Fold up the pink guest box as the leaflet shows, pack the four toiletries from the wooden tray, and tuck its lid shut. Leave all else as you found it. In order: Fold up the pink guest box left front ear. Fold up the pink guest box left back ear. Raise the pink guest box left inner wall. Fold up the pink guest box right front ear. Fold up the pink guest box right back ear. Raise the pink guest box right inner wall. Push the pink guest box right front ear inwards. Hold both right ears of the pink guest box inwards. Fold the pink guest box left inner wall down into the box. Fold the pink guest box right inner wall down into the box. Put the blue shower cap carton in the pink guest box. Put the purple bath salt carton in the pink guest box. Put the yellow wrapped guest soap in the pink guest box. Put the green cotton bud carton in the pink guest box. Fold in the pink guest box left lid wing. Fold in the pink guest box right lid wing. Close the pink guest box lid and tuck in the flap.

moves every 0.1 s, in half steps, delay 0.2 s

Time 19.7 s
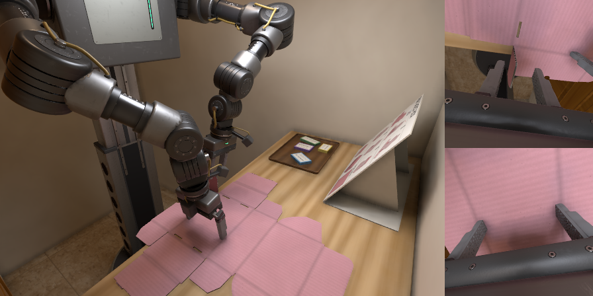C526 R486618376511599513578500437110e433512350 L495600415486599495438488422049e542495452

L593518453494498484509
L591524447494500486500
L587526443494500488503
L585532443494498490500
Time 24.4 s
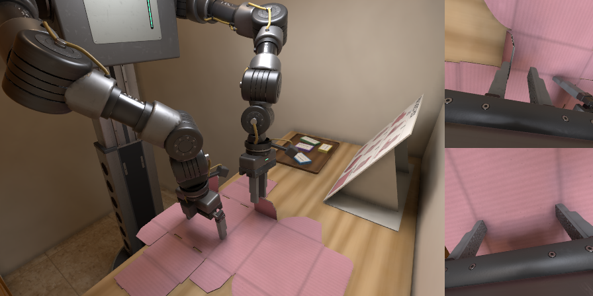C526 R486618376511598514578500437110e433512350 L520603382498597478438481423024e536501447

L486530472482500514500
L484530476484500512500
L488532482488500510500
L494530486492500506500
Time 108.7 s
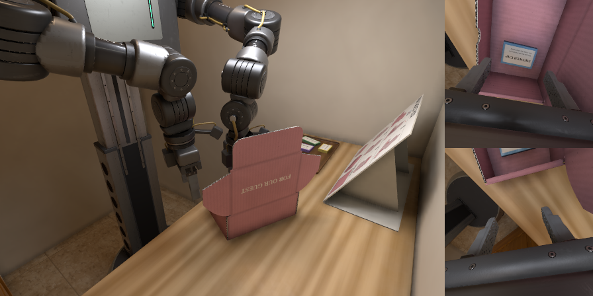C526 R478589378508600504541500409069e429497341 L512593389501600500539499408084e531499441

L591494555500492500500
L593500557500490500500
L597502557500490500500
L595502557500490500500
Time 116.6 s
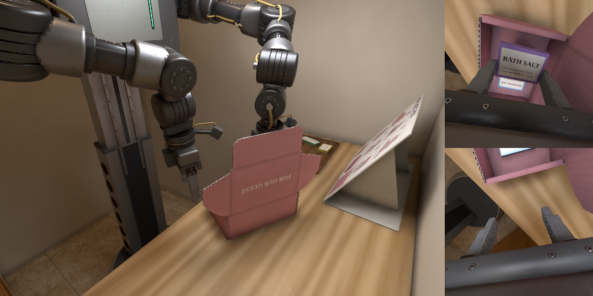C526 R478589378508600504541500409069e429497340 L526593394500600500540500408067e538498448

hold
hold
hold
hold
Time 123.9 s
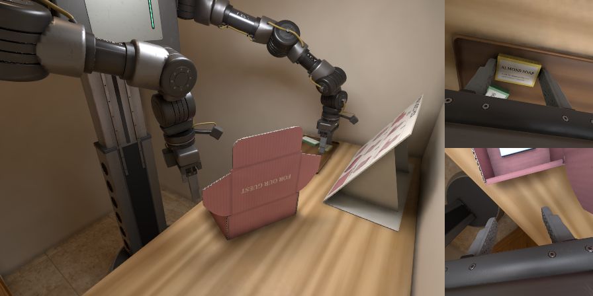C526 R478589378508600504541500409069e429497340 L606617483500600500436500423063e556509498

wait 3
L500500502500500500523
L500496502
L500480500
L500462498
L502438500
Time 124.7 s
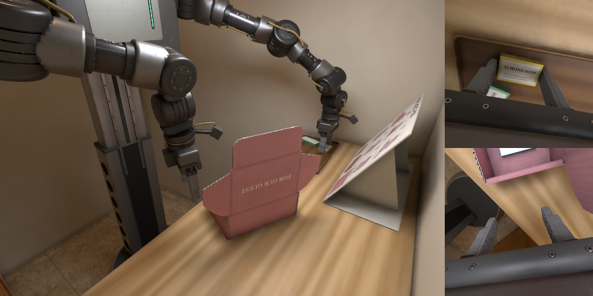C526 R478589378508600504541500409069e429497340 L606616484500600500436500423081e556508499

L500426502
L500446500
L498478500
hold
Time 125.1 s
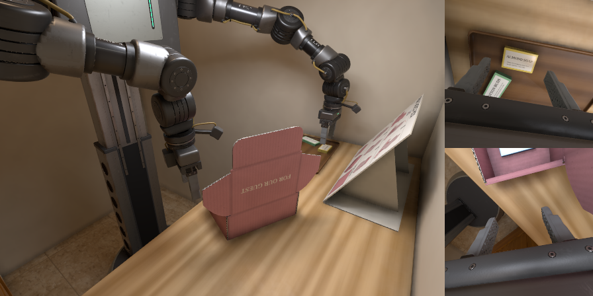C526 R478588379508600504541500409069e429497340 L606604483500600500436500423086e560496506

hold
hold
hold
L498532500
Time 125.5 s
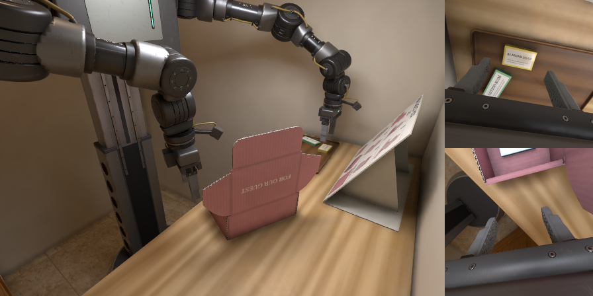C526 R478589378508600504541500409069e429497340 L606604483500600500436500423086e560496506

L498562498
L500570498
L504548498
L502530500
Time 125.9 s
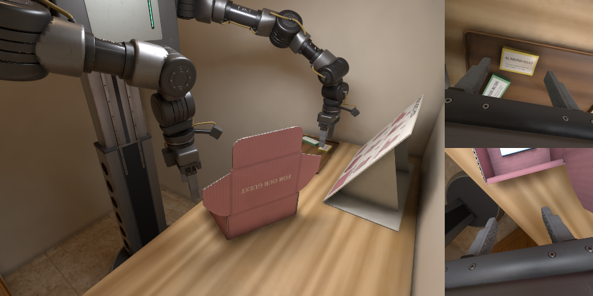C526 R478588379508600504541500409069e429497340 L606613483500600500436499423086e558505500

L498516502
hold
L500502500
hold
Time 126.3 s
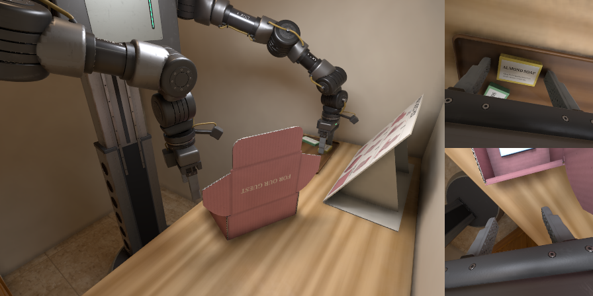C526 R478588378508600504541500409069e429497340 L606617483500600500436500423086e556509498

L500502498500500500477
hold
hold
L500500502
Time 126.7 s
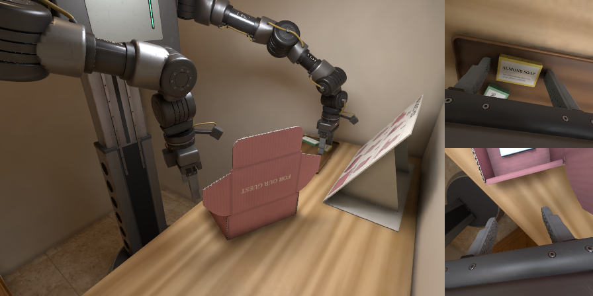C526 R478589378508600504541500409069e429497340 L606617483500600500436500423086e556509497

hold
hold
hold
hold
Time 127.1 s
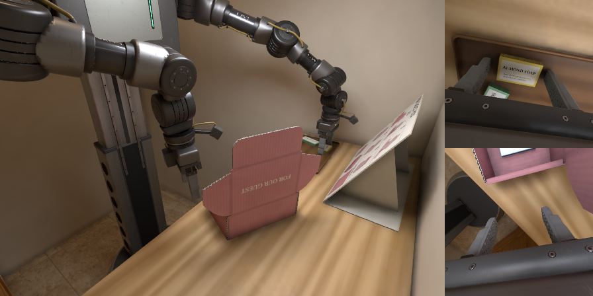C526 R478589378508600504541500409069e429497340 L606617483500600500436500423078e555510497

hold
hold
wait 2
L500498500500500500523
L500494500
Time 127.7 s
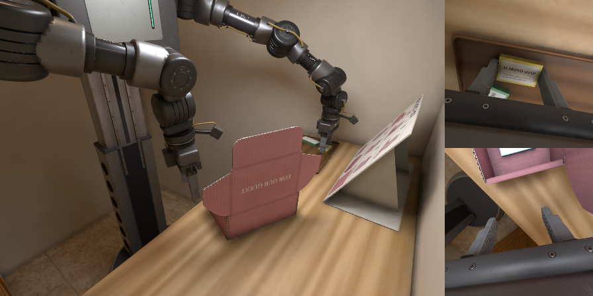C526 R478589378508600504541500409069e429497340 L606617483500600500436500423063e556510497

L500480500
L500462500
L500438500
L498428500
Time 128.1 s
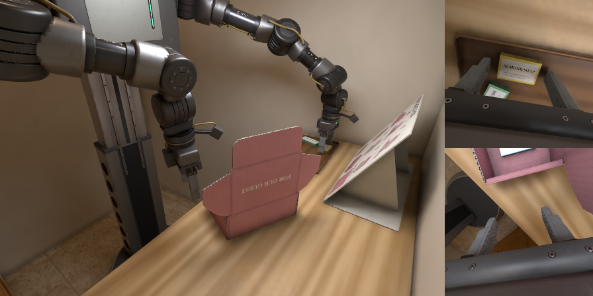C526 R478589378508600504541500409069e429497340 L606614483500600500436500423086e557505500

L498446500
hold
L500498500
hold
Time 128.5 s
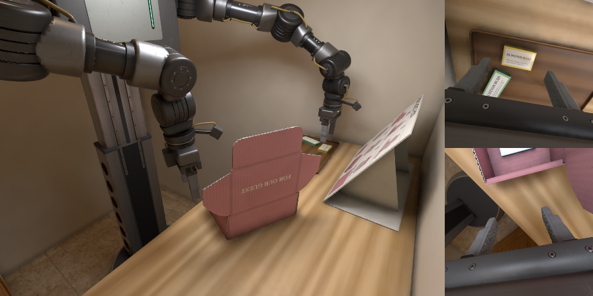C526 R478588379508600504541500409069e429497340 L606603483500600500436500423086e560496506

hold
hold
hold
L500498502
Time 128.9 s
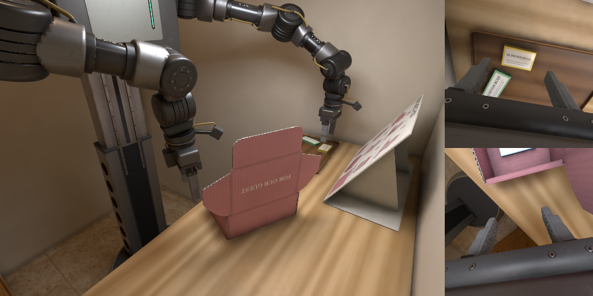C526 R478589378508600504541500409069e429497340 L606604483500600500436500423086e560496506

L500500502
hold
hold
hold
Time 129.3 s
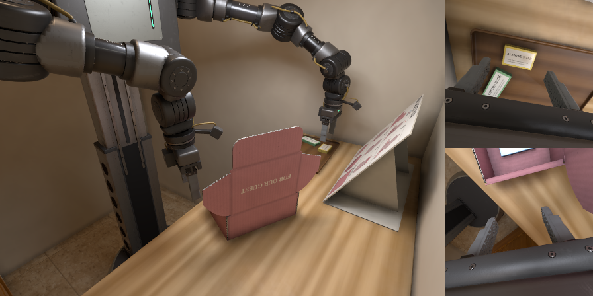C526 R478589378508600504541500409069e429497340 L606604483500600500436500423086e560496506

L500532500
L500562500
L498568498
L502548498
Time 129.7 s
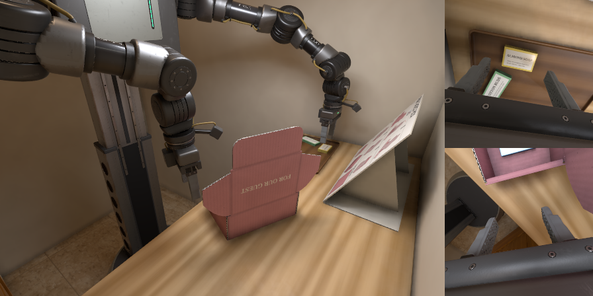C526 R478588379508600504541500409069e429497340 L606609484500600500436500423086e559502502

L500530500
L500516500
L500506502
hold
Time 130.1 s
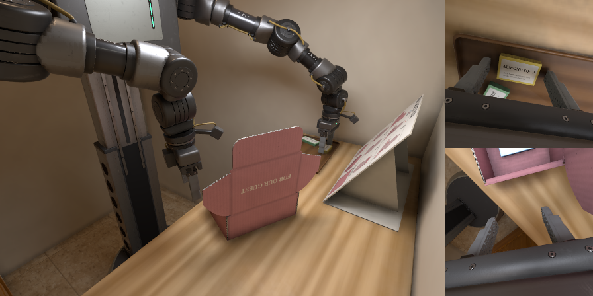C526 R478589378508600504541500409069e429497340 L606617483500600500436500423086e556509498

hold
L500500498502500500477
L500500498
L500500500
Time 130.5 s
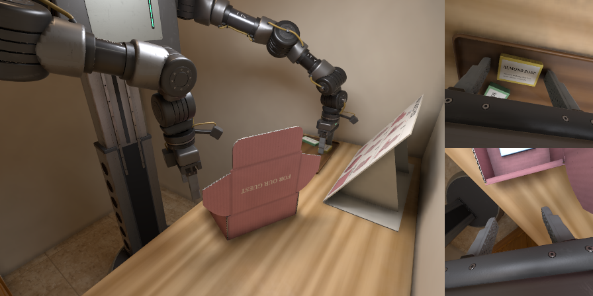C526 R478589378508600504541500409069e429497340 L606617483500600500436500423086e556510497

L500502502
hold
hold
hold
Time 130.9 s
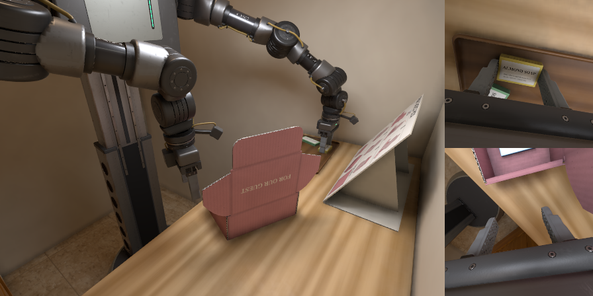C526 R478589378508600504541500409069e429497340 L606617483500600501436500423063e555510497

L500496500498500500523
L500492500
L500480500
L500464500
L500438500
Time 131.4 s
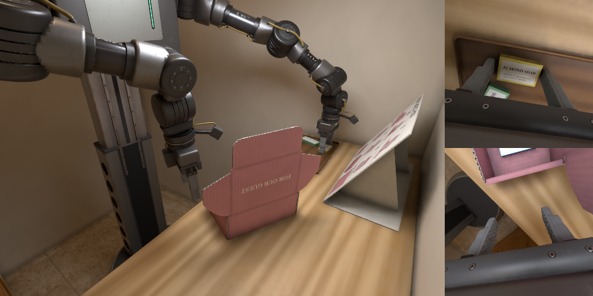C526 R478589378508600504541500409069e429497340 L606616483500600500436500423086e556508498

L500426500
L498446500
L498478500
hold
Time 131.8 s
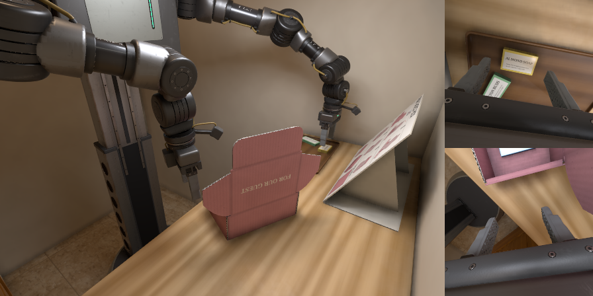C526 R478589378508600504541500409069e429497340 L606604483500600500436500423086e560496506

hold
L500502500
hold
L498506502
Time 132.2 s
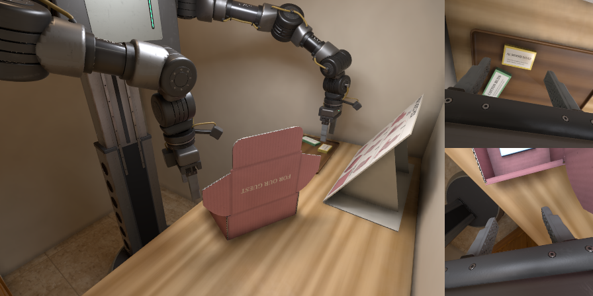C526 R478589378508600504541500409069e429497340 L606603483500600500436500423086e560496506

L500532500
L500562500
L500566500
L500550500
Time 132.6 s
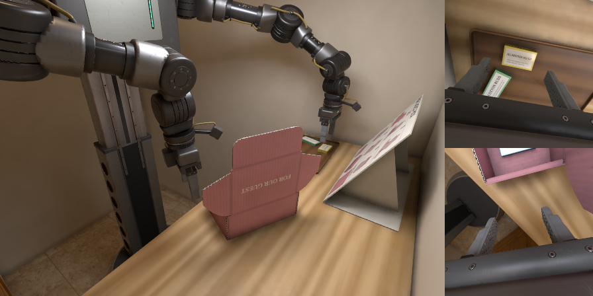C526 R478588379508600504541500409069e429497340 L606607483500600500436500423086e559502502

L502528500500500498500
L498516500
L500506500
hold
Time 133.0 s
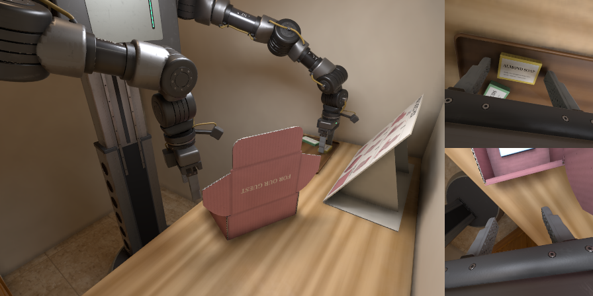C526 R478589378508600504541500409069e429497340 L606617483500600500436500423086e556509498

hold
L500500500500500500477
L500500500
hold
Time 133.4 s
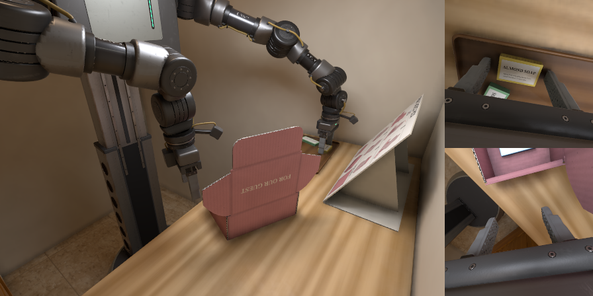C526 R478589378508600504541500409069e429497340 L606617483500600500436500423086e556510498

hold
hold
hold
L500500500500500500523
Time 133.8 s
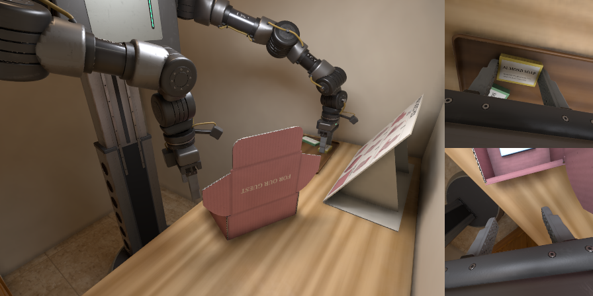C526 R478589378508600504541500409069e429497340 L606617483500600500436500423063e555510498

L500496500
L500482500
L500462500
L500438500
L500426500
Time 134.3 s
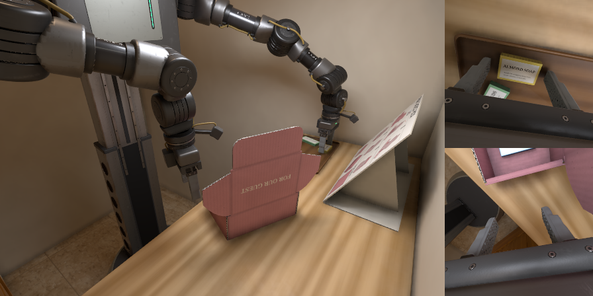C526 R478589378508600504541500409069e429497340 L606614483500600500436500423086e557506500

L500446500
L498478500
hold
hold
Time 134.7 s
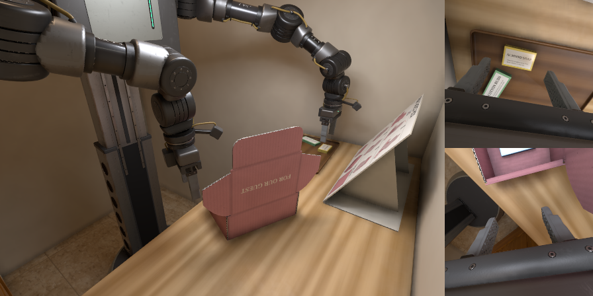C526 R478588379508600504541500409069e429497340 L606603484500600500436500423086e560496506

hold
hold
L500530500500500500491
L498560500
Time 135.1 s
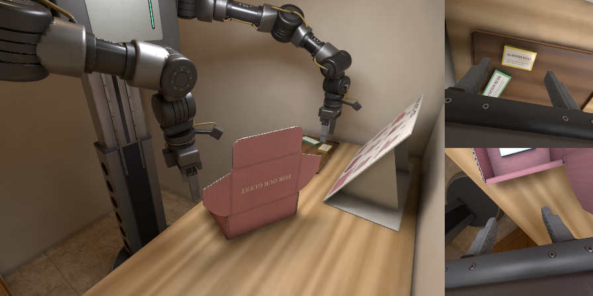C526 R478589378508600504541500409069e429497340 L606604483500600500436500423086e560497506

L498568500
L502550500
L500530500
L498516500
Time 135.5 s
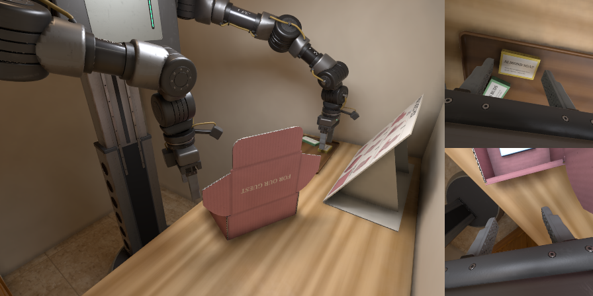C526 R478589378508600504541500409069e429497340 L606615483500600500436500423077e557507499

hold
L500502500
hold
L502502500500500500477
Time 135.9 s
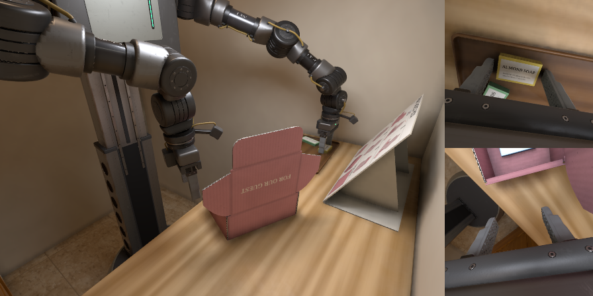C526 R478588379508600504541500409069e429497340 L606617483500600500436500423077e555510498

hold
hold
hold
hold
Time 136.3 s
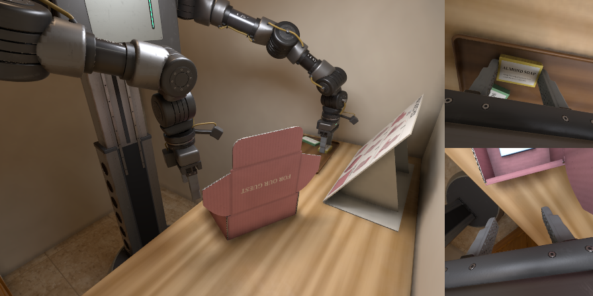C526 R478589378508600504541500409069e429497340 L606617483500600500436500423061e555510497

hold
L500500500500500500490
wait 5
L498458496500496500500
L494420492500492500500
L488406478500486500500
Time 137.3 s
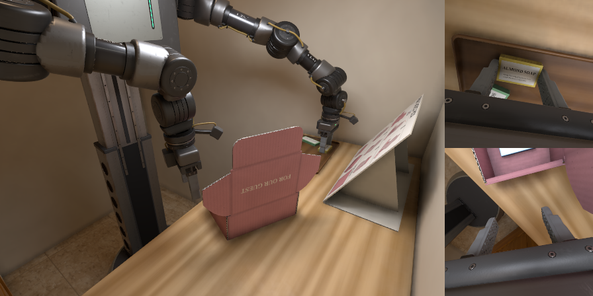C526 R478589378508600504541500409069e429497340 L606615483500600500436500423061e556508499

L474426462500480500500
L461448437500472500500e512456502
L453466419500466502500
L447480407502464502500
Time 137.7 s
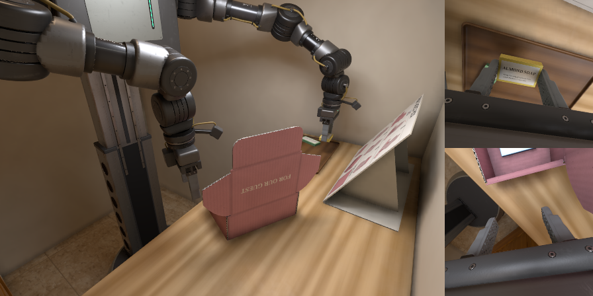C526 R478588379508600504541500409069e429497340 L601600476501600500447500415061e561493507

L443486405500464502500
L441486405500464500500
L441486405500464500500
L441486403500464500500
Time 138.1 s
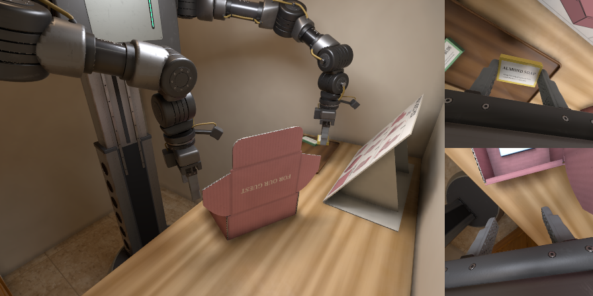C526 R478589378508600504541500409069e429497340 L590596457500600500470500404061e561493499

L443486403500466500500
L443486403500464500500
L441488403500464500500
L437490409500464502500
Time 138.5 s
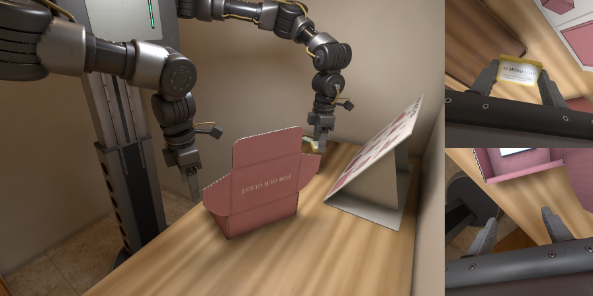C526 R478589378508600504541500409069e429497341 L578593438501600500495500400061e558494487

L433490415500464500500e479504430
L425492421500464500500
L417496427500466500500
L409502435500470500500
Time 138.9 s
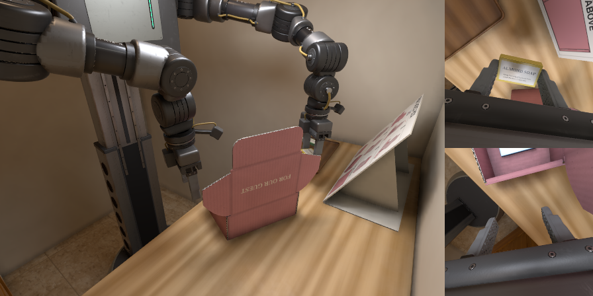C526 R478589378508600504541500409069e429497340 L564591420500600500520500402061e554496473

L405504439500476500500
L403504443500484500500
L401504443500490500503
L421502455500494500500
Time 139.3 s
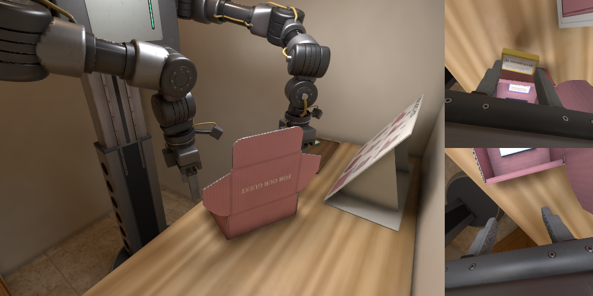C526 R478588378508600504541500409069e429497340 L545592408500600500537500407051e548500463

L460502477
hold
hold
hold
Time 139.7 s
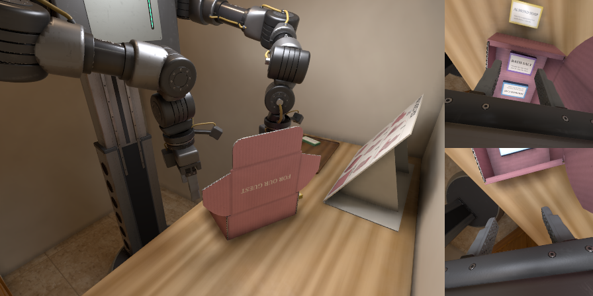C526 R478589378508600504541500409069e429497340 L535592402501600501540500408054e544501457

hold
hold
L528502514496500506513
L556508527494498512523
